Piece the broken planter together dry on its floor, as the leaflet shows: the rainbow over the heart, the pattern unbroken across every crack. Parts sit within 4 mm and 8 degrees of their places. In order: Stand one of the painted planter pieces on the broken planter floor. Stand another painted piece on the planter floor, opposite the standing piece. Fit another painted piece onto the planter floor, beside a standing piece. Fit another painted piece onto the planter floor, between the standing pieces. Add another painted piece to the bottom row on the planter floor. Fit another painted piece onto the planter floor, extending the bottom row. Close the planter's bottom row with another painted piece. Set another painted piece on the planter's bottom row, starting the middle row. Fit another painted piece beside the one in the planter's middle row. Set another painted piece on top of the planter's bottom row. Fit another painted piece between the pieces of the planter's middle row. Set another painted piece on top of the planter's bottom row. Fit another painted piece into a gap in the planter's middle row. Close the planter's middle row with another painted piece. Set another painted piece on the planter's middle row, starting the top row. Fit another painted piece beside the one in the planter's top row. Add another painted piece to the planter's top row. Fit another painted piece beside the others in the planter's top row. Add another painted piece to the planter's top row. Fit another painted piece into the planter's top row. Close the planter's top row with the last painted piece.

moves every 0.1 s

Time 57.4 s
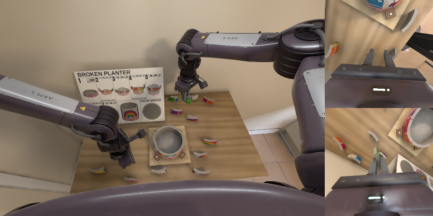C557 R530640358504600495423500437010e577543312 L468656287506600503537500407030e407539293

R475499479501529501500e495499501 L490525459501537496500e469537482
R475499479501529501500e495501501 L495517461500531496500e470536478
R475499479501529501500e496504502 L498508466500525496500e476527479
R476500478501529500500e493501502 L499504477501516498500e485518485
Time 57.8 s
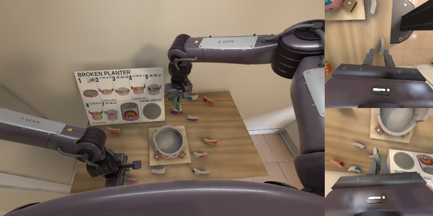C557 R519640349501600495403500476010e576543313 L466663272513599499495500400030e395554284

R476499478501529500500e492501502 L500502488500509499500e492510491
R477499479501529500500e491500502 L501501495e495507494
R477500478501529500500e489499502 L501501499500501500500e496507495
R477499478502529500500e489502502 Le498503498
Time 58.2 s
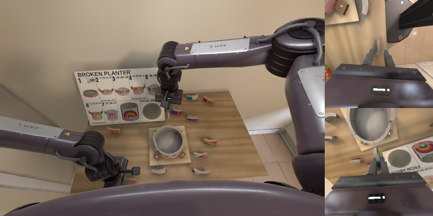C557 R508640340499600497402500520010e572543313 L466664270513599499489500401030e392558281

R477499478501529500500e488501502
R479499478501528500500e484499502
R481499480501525499500e485501502
R485499483501521499500e489505502
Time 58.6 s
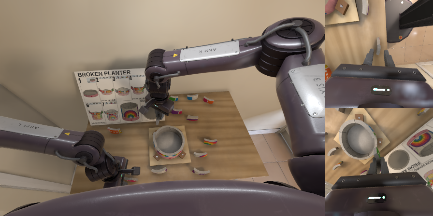C557 R499640331499600499418500557010e567543314 L466664270513599499489500401030e392558281

R489500485500517500500e490502501
R493505489500512500500e489495500 L501499499
R496510493500507500500
R498514496500504500500
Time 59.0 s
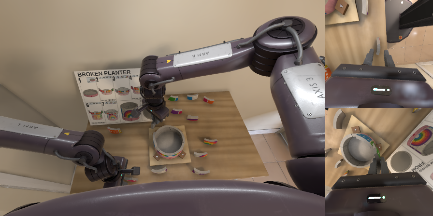C557 R496643327500600499428500570010e563543315 L466663270513599499489500401030e392558281

R500519498
R501520499
R502519499
R501516499
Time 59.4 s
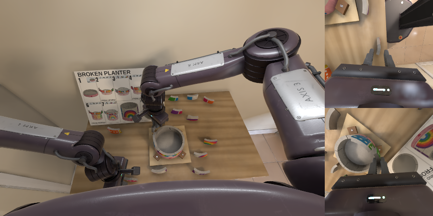C557 R496651327500600499429500570010e561548315 L466663270513599499489500401030e392558281

R501512499
R501507498
R501502499
hold
